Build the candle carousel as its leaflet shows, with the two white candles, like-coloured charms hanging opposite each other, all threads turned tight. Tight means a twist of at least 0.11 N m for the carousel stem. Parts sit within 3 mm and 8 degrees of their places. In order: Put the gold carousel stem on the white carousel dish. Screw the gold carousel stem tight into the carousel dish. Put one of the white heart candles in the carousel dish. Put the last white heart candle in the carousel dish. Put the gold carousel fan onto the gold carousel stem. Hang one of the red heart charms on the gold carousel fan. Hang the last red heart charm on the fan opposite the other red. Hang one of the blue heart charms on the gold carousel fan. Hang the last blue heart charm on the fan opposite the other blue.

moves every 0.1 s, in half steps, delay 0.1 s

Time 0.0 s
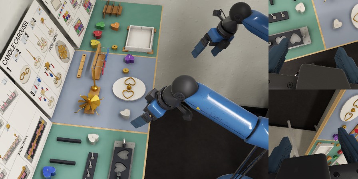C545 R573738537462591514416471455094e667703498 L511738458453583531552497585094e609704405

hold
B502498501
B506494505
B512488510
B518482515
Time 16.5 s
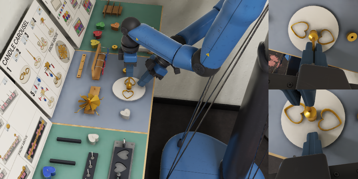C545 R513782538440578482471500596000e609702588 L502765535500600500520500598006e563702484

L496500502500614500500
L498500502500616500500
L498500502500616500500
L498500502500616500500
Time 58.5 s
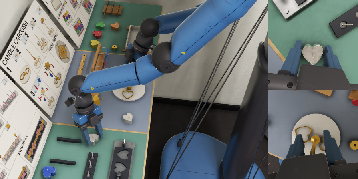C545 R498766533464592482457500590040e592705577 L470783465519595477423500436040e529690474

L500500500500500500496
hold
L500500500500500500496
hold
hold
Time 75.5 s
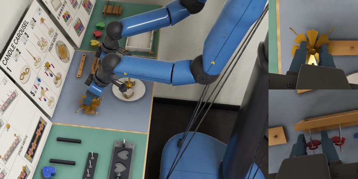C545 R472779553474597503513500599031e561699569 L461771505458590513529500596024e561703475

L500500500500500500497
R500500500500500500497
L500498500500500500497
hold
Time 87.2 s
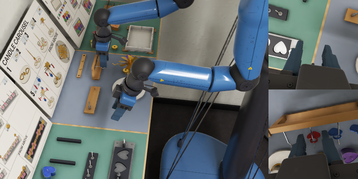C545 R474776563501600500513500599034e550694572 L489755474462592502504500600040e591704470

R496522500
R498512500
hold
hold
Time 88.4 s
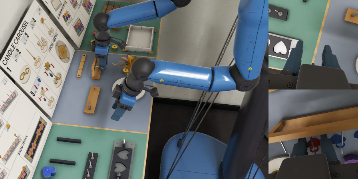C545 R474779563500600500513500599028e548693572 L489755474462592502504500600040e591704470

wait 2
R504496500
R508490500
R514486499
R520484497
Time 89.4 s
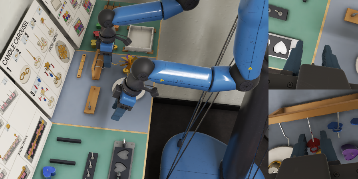C545 R480773562499600499509501600028e560698573 L489756474462592502504500600040e591704470

R515416485501440518500
R518402471503426522500
R523402451505420522500
R526414430507420520500
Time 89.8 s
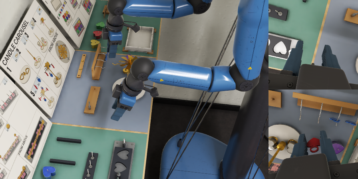C545 R483754558485599497462497592028e572702573 L489755474462592502504500600040e591704470

R527434412507422516500
R526452398507426512500
R526472388506434508500
R528492386506440502500
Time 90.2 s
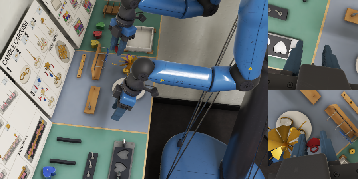C545 R489740538477597491419486556028e575703570 L489755474462592502504500600040e591704470

R530516390508446496500
R528536402509454489500
R526552432513468481500
R522558465515478477500
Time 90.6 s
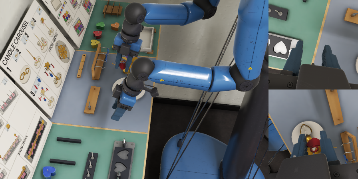C545 R495745515486599491403488521028e569700562 L489755474462592502504500600040e591704470

R516548491511488481500
R508532506507496488500
R505518510506498492500
R504508506
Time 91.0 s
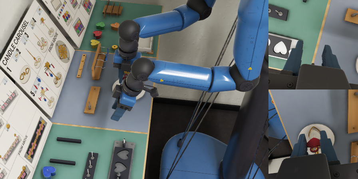C545 R498755513499600499401499513028e565698559 L488756474462592502504500600040e591704470

R502504502
hold
hold
hold
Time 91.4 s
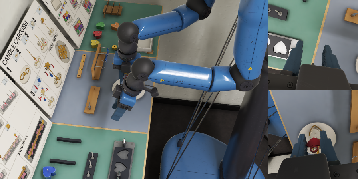C545 R499756514500600499401500512028e565699559 L489755474462592502504500600040e591704470

R500502506502500500500
R503504510
R503508514
R501510516
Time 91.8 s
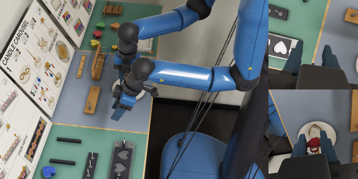C545 R499757516500600500401500512028e566699559 L489756474462592502504500600040e591704470

R501510516
R503510516
R503510510
R500506504
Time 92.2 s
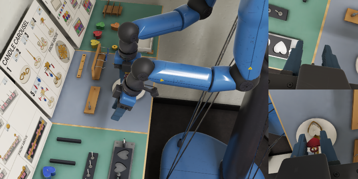C545 R499759519500600500401500512028e567700561 L489755474462592502504500600040e591704470

R500506500
R500506500500500500512
hold
hold
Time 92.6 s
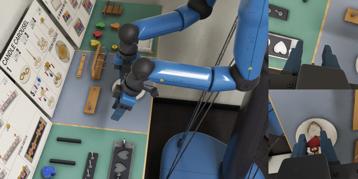C545 R499760519500600500401500512028e567700561 L489755474462592502504500600040e591704470

R500500500
hold
hold
hold
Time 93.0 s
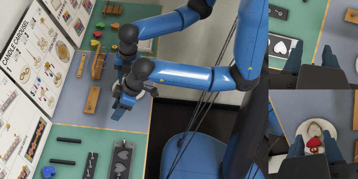C545 R499760519500600500401500512040e567700561 L489755474462592502504500600040e591704470

hold
hold
R500488492
R499478482
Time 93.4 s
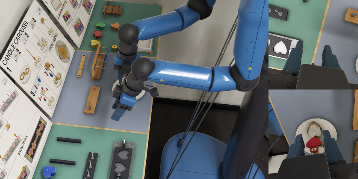C545 R499759518500600500401500512040e567699561 L489755474462592502504500600040e591704470

R497472474
R493468476500506500497
R471452488492532508500
R448438507487558517500
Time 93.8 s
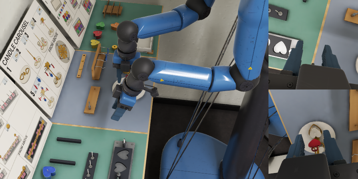C545 R496751514497600498403498523040e565698559 L489756474462592502504500600040e591704470

R437450548487570515500
R433472586488574509500
R440494608492570504497
R448510613494564500500
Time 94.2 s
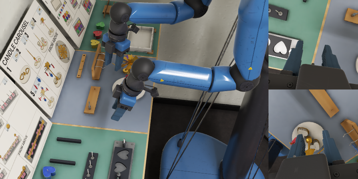C545 R482744530487599494429495571034e563699564 L489755474462592502504500600040e591704470

R458526615498562496500
R470538614500562494500
R480550611500562492500
R490560605499560488500
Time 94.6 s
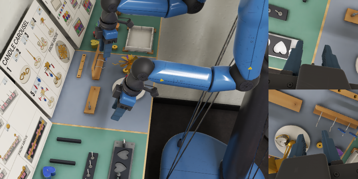C545 R475753556490599498471499596034e560698571 L489756474462592502504500600040e591704470

R501562588499554488500
R508558568501546490500
R509544548502534492500
R508530530502522494500
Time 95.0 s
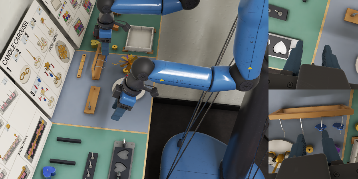C545 R476765572498600500506500600034e557697575 L489755474462592502504500600040e591704470

R507518514502512496500
R504510506500506498500
hold
R500500502
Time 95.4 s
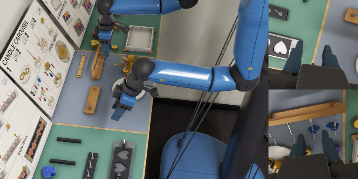C545 R477768574500600500512500599034e556697576 L489756474462592502504500600040e591704470

hold
hold
R498518500
R494538502
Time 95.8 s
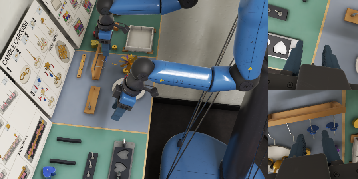C545 R477769574500600500512500599034e555697576 L489755474462592502504500600040e591704470

R494540502
R492532500
R494526500
R496520500
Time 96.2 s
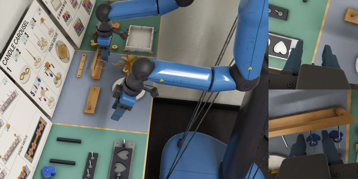C545 R475777574501600500512500599034e551695576 L489756474462592502504500600040e591704470

R498512500
hold
hold
R502498500500500502497
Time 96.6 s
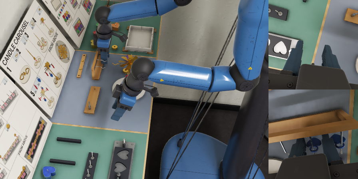C545 R475779574500600500512500599034e550694576 L489755474462592502504500600040e591704470

R500500500
hold
hold
R500500500500500500497
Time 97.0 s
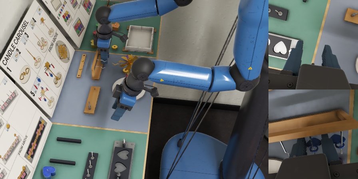C545 R475779574500600500512500599031e551695576 L489755474462592502504500600040e591704470

hold
R500500500500500500497
hold
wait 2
R504494500
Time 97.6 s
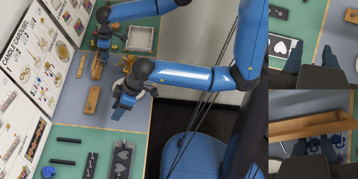C545 R475779574500600500512500599028e551695576 L489755474462592502504500600040e591704470

R508490500
R516486499
R520484497
R524484497
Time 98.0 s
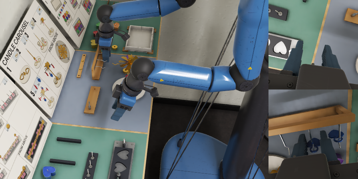C545 R478776574500600500512500599028e555697576 L489756474462592502504500600040e591704470

R522478497
R514460491500500508500
R501442478499500516500
R489436449497500518500
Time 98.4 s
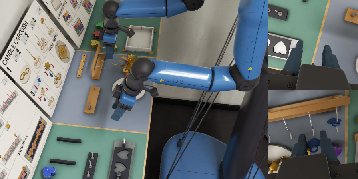C545 R481768571493600500512501599028e564700575 L489756474462592502504500600040e591704470

R481438417497500516500
R480456399496500508500
R484474395496500498500
R495488404499500490500
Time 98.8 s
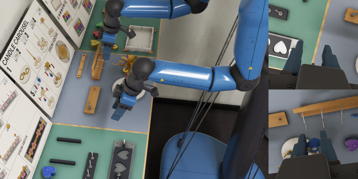C545 R477758551487599498512504599028e562699570 L489755474462592502504500600040e591704470

R508494421501500486500
R517496449501500484500
R520496473503500486500
R517496487503500490500
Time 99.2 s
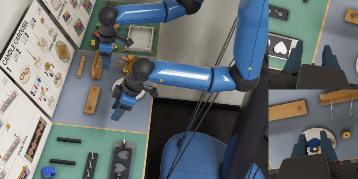C545 R479757538498600500513500599028e556696564 L488756474462592502504500600040e591704469

R510496493
R504498498500500498500
R502500500
hold
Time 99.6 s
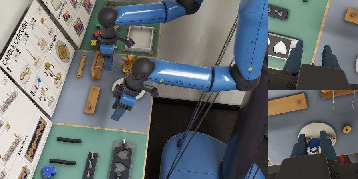C545 R481756537500600501513499599028e556696564 L489755474462592502504500600040e591704470

hold
R504502500498498500500
R508506500
R514510499
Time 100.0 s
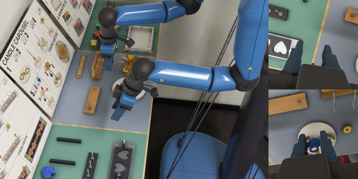C545 R482757537500600500512500599028e557696564 L489756474462592502504500600040e591704470

R516510499
R516510499
R516510497
R510508497
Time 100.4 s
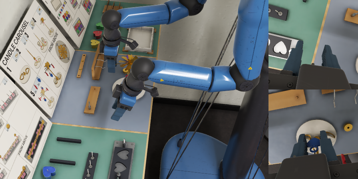C545 R485759537500600500512500599028e560698565 L489755474462592502504500600040e591704470

R504506500500500500512
hold
hold
hold
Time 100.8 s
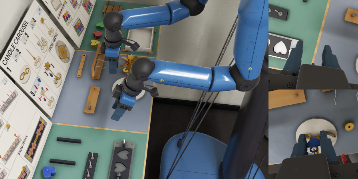C545 R486760537500600500512500599036e560698565 L489756474462592502504500600040e591704470

hold
hold
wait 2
R492488500
R482478503
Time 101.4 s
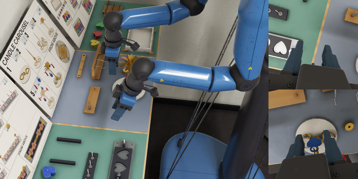C545 R485759537500600500512500599040e560698565 L489755474462592502504500600040e591704470

R474472503
R473474510498500504497
R468494538497500524500
R468512574494500542500
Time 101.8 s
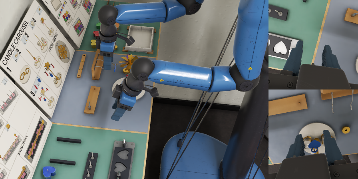C545 R478755541492600499512502599040e559698566 L488756474462592502504499600040e591704470

R488522601498500540500
R508524612504502530497
R520528613505502522500
R524530607507500516500
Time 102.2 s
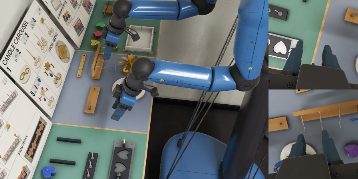C545 R479761564469595499511504599034e576703575 L489755474462592502504500600040e591704470

R519530593507500512500
R512530575507502512500
R507526554507502512500
R504518536505500510500
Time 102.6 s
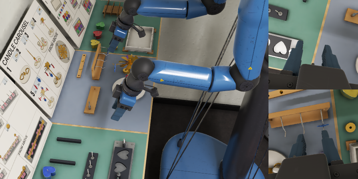C545 R482767581461592504512501599034e584704577 L489756474462592502504500600040e591704470

R501510520502500506500
R501506510
hold
hold
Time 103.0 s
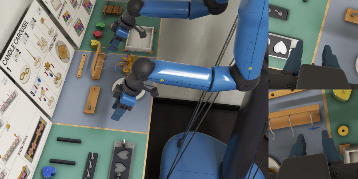C545 R482769584458591504512500599034e586704577 L489755474462592502504500600040e591704470

hold
R488516503
R476532505502500502500
R476534505
R480528503
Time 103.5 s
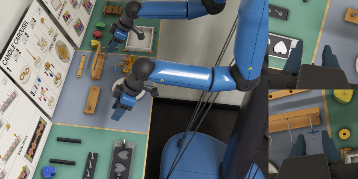C545 R479773585458591505512500599034e581704578 L489755474462592502504500600040e591704470

R482522503
R488518503
R494510500
hold
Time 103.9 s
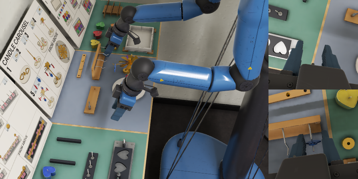C545 R475778586458591505512500599034e577703578 L489756474462592502504500600040e591704470

hold
R500500500500502500497
hold
R500500500500500500500
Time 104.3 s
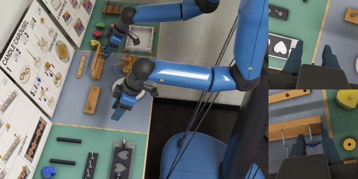C545 R475778585458590506513500599031e577703578 L489755474462592502504500600040e591704470

R500500500500500500497
hold
R500500500500500500497
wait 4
R504494500
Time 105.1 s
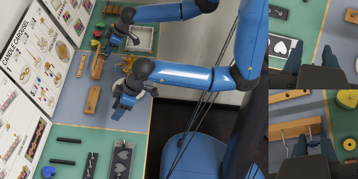C545 R475778585458590506512500599028e577703578 L489755474462592502504500600040e591704470

R508490500
R514486499
R520484499
R522484499
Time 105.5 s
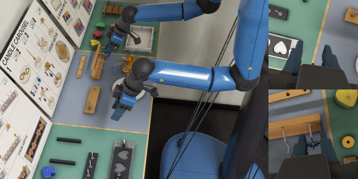C545 R478776585458591506512500599028e581704578 L489756474462592502504500600040e591704470

R526486497
R537492490
R549498485
R553498483498498500500
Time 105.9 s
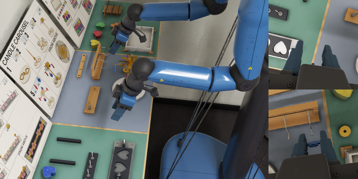C545 R485774584458591506513500599028e590705577 L489756474462592502504500600040e591704470

R555494479498498498500
R559486473498500498500
R562478466496500498500
R571466452496500498500
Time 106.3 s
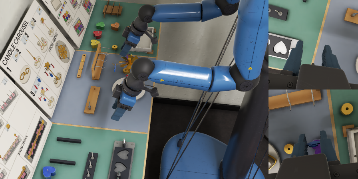C545 R498771578459591504512501599028e603704577 L489755474462592502504500600040e591704470

R579452437494498496500
R578440429494498496500
R570434426494498496500
R562430420492498496500
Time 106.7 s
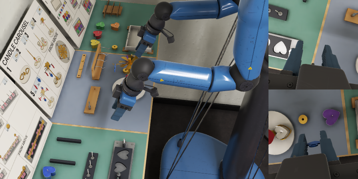C545 R515760564460592500511504599028e616701584 L489755474462592502504500600040e591704470

R553428415492498496500
R541436410494498496500
R527448408
R505478420502502502500
